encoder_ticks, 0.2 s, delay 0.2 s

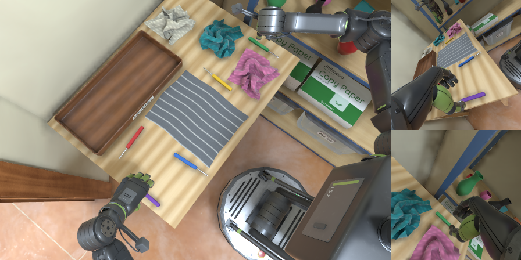R joints 85 57 -82 93 -127 108 -71, 516 -415 125, 0 1 -100, 19 -98 0, 29, tips 16 30 122, 21 71 124, 4 76 125, -12 77 122, -27 79 109. L joints 61 50 -47 83 100 -86 -55, 504 255 105, 0 0 -100, -15 99 0, 49, tips 15 -14 125, 21 -80 126, 4 -76 126, -12 -77 122, -28 -79 109. Torso joints 380. Base. Camera 375 176 933, 14 -21 -97, -81 -59 1
3014,2692,1114,3107,599,3274,1240,29,16,30,122,21,71,124,4,76,125,-12,77,122,-27,79,109,2740,2620,1512,2996,3185,1074,1419,49,15,-14,125,21,-80,126,4,-76,126,-12,-77,122,-28,-79,109,380,0,0,2048

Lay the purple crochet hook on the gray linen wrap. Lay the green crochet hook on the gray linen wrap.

2963,2689,1103,3050,588,3256,1318,29,15,23,124,21,72,125,4,74,125,-12,72,122,-27,74,109,2731,2592,1476,2932,3201,1060,1288,36,15,-21,125,21,-71,126,4,-71,126,-12,-72,122,-28,-74,109,380,0,0,2048
